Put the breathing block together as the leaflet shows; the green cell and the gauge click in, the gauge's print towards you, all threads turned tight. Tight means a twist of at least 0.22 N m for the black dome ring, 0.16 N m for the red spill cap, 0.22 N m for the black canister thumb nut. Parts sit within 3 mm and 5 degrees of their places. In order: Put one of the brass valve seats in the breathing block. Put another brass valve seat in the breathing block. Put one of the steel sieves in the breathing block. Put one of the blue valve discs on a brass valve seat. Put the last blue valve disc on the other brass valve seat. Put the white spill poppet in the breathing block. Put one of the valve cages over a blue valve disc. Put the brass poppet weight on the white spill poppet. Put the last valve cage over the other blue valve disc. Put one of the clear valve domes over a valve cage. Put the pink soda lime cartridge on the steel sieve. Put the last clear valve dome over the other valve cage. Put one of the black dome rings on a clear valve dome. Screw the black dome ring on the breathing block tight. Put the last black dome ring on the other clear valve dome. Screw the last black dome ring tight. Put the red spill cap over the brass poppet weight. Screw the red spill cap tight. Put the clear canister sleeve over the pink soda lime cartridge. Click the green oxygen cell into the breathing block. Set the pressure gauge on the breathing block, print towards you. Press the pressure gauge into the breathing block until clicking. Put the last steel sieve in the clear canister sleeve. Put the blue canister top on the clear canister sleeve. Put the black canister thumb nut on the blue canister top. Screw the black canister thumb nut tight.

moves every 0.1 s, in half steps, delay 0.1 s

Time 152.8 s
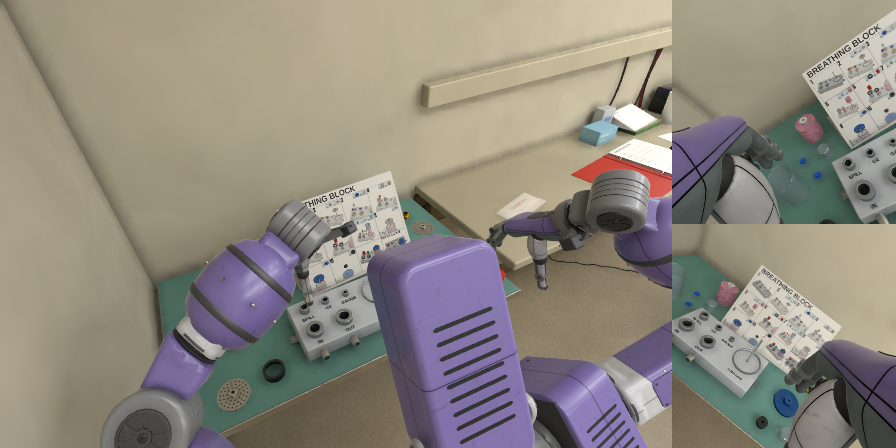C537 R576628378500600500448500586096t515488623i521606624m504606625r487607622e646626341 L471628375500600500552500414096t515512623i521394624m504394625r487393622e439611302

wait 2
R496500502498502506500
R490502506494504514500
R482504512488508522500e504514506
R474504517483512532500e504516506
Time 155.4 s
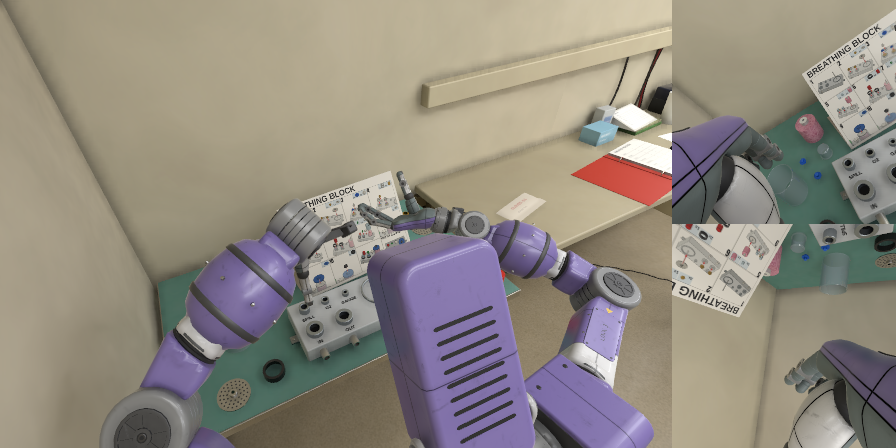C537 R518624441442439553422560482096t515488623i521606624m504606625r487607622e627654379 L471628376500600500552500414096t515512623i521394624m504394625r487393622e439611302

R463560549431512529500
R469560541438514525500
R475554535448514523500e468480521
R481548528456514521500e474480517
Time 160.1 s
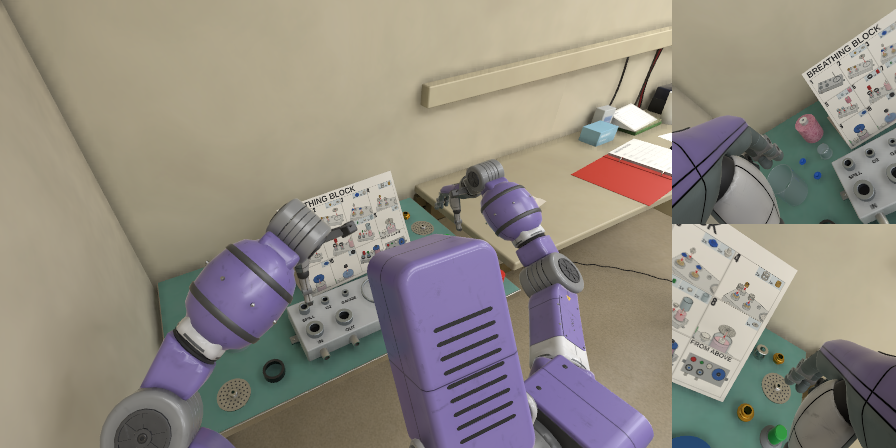C537 R576672478500600500471500596096t515488623i521606624m504606625r487607622e606653391 L472628375500600500552500414096t515512623i521394624m504394625r487393622e439611302

R524500508
hold
R500500500
hold
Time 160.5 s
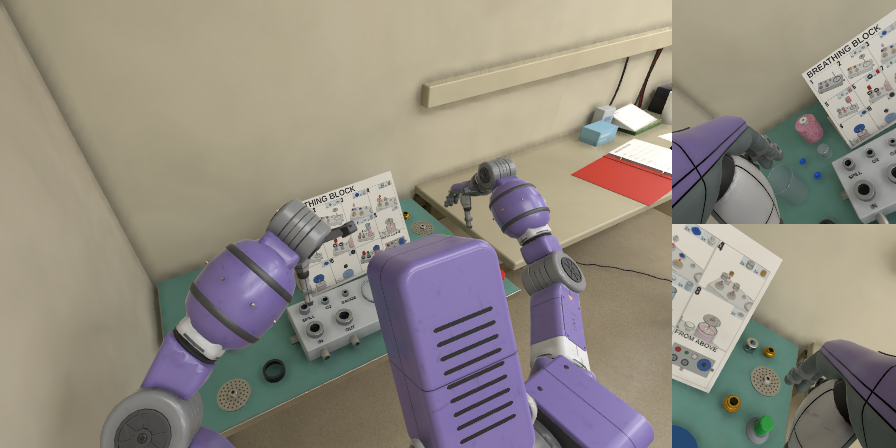C537 R582672480500600500471500596096t515488623i521606624m504606625r487607622e606652391 L471628375500600500552500414096t515512623i521394624m504394625r487393622e439611302

hold
Ri499500500m500493500r500499500
Ri497500500m500467494r500480501
Ri495500500m501445473r501448487
Rm502451457r502438457
Ri497500500m502474462r502460448
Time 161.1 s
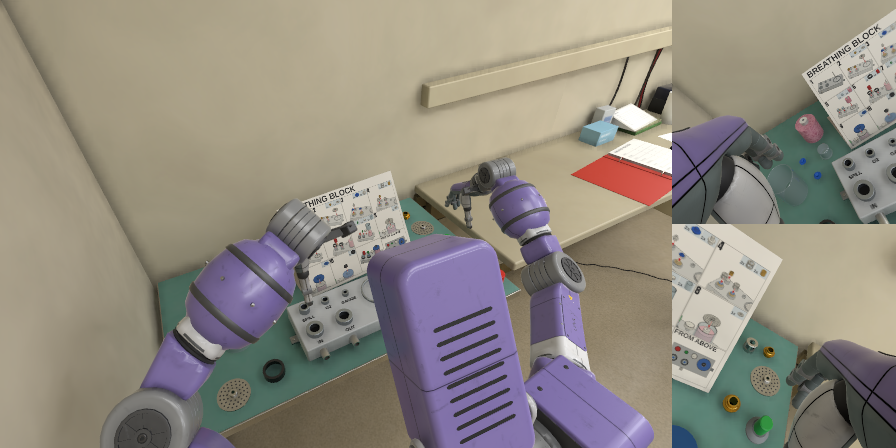C537 R582672480500600500471500596085t515488623i518605624m504570617r488580621e606653391 L471628375500600500552500414096t515512623i521394624m504394625r487393622e439611302

Rr502488463
Rm500498493r501499487
Rm500499494r500500495
Rr500500497
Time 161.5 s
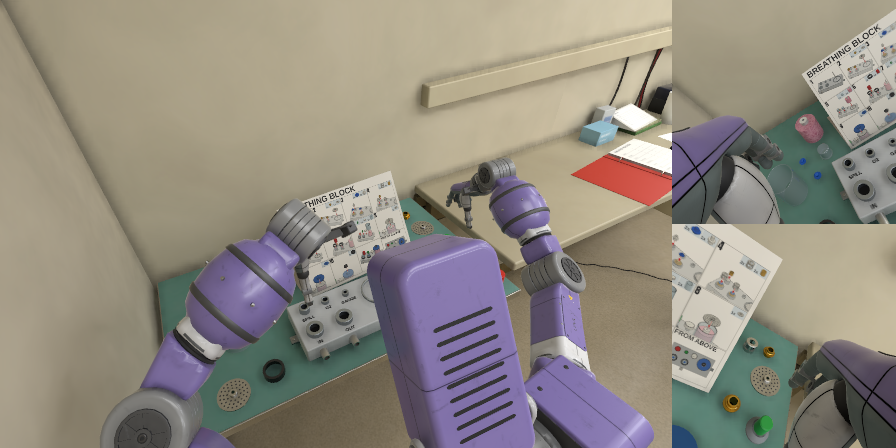C537 R582672480500600500471500596072t515488623i515605624m506544579r490540569e606653391 L471628375500600500552500414096t515512623i521394624m504394625r487393622e439611302

B506497502
B516491507
B529483512
B540477517
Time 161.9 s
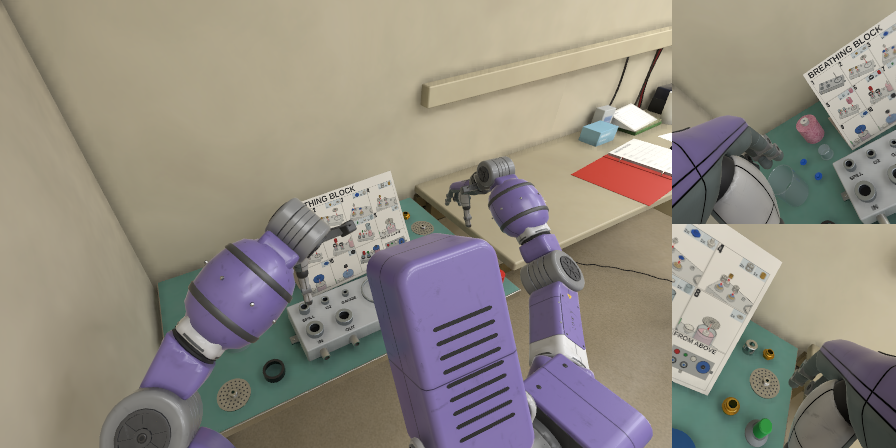C537 R581671482500600501470499595071t515488623i515605624m506543574r490540566e606653394 L471627376500600500552500415096t515512623i521394624m504394625r487393622e439611304

B550473520
B556470523
B559468524
B559467524
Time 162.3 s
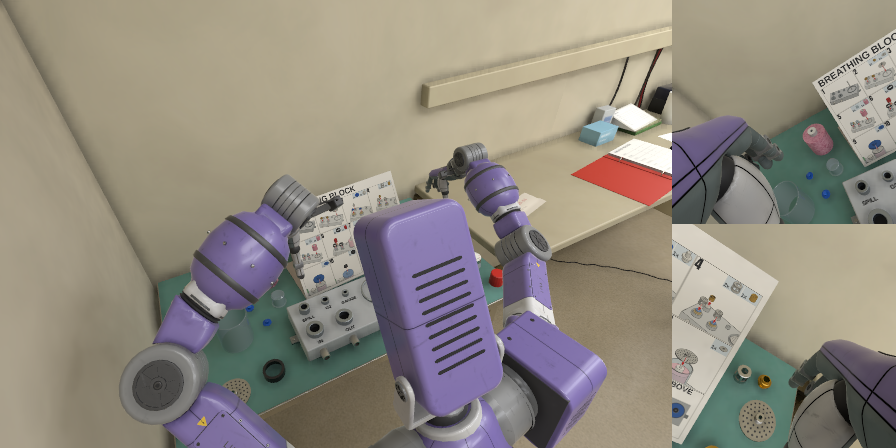C537 R569672506500600500465500594071t515488623i515605624m506543574r490540566e598653419 L465628395500600500557500418096t515512623i521394624m504394625r487393622e436611320

B556469523
B550472521
B542477518
B533482514
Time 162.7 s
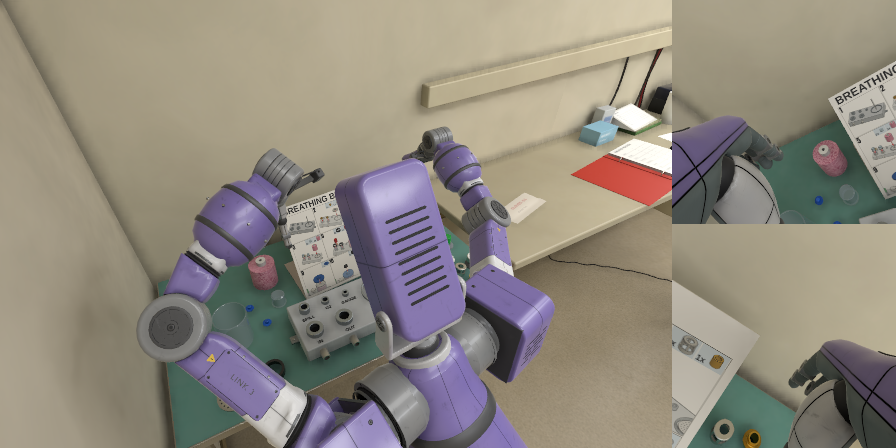C537 R552673534500600500459500591071t515488623i515605624m506543574r490540566e587652449 L455628417500600500562500422096t515512623i521394624m504394625r487393622e432611339

B523488509
B510494504
hold
hold
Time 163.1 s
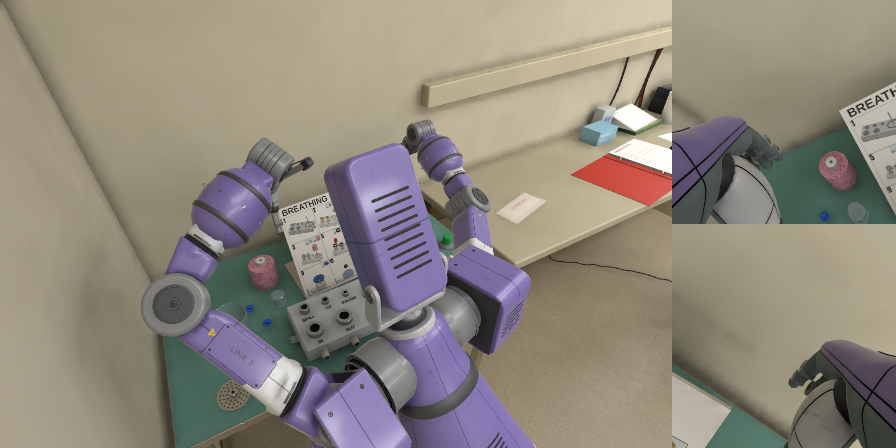C537 R544673547500600500456500590071t515488623i515605624m506543574r490540566e582652461 L451628426500600500564499424096t515512623i521394624m504394625r487393622e430611348

hold
hold
hold
hold
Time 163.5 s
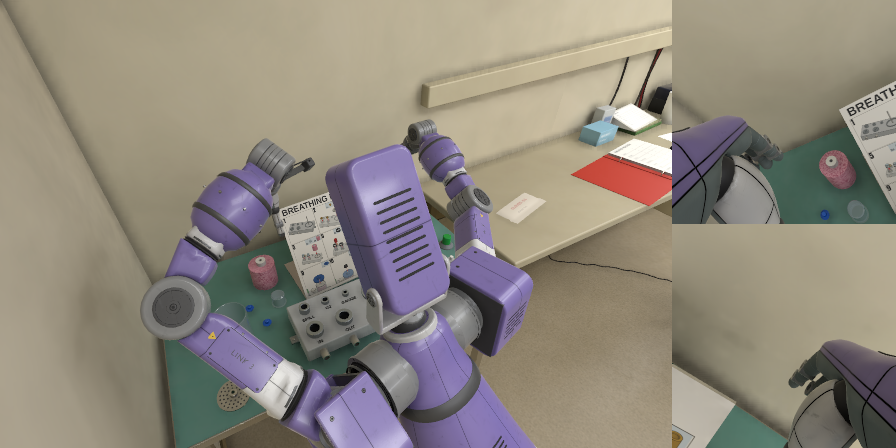C537 R544672545500600500456500590071t515488623i515605624m506543574r490540566e582653461 L451628424500600500564500424096t515512623i521394624m504394625r487393622e430611347

hold
hold
hold
R506522504t500502501i500494502
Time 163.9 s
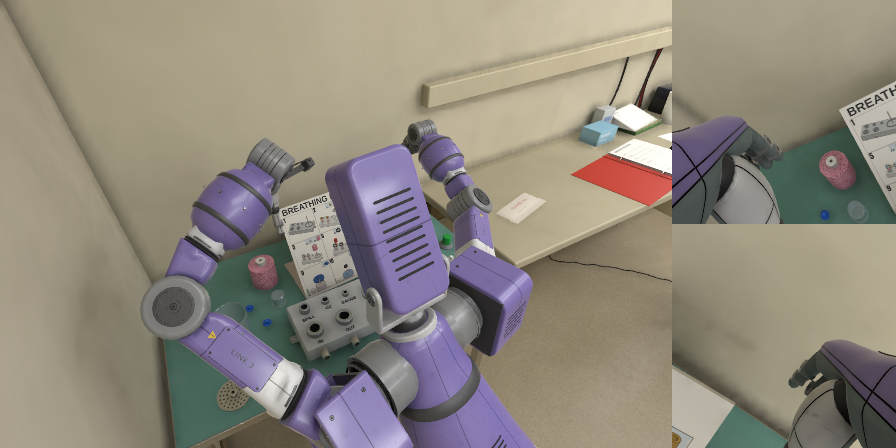C537 R544672545500600500456500590071t515488623i515605624m506543574r490540566e582653461 L451628424500600500564500424096t515512623i521394624m504394625r487393622e430611347

R514546506t500507501i500488501
R522576510t500512501i500486500
R526592511t500514501i500489496
R528606513500502500500i500490488
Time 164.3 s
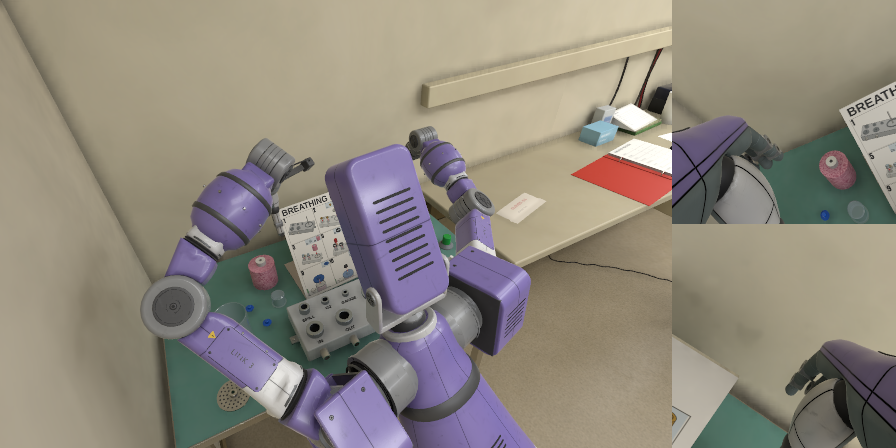C537 R547681546500600500456500590059t515493624i515593625m506543574r490540566e584656460 L451628425500600500564500424096t515512623i521394624m504394625r487393622e430611347

R532610513i501488484
R530604513t500501497i501490487
R528600513t500505493i501490494
R518580510t501510485i501492499
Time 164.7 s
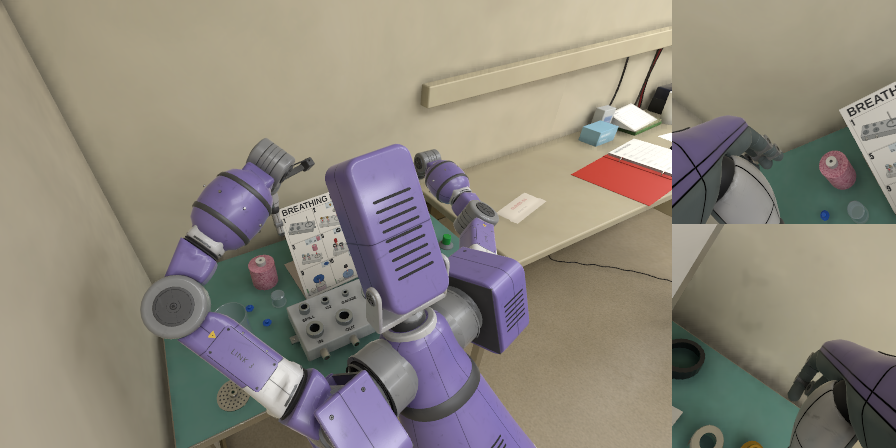C537 R553702549500600500457500590041t515504624i516577609m506543574r490540566e588665459 L451628425500600500564500424096t515512623i521394624m504394625r487393622e430611347

R510560504500502500500t500510484
R504532502t500509489
Rt501509495
Rt500505499i500498499
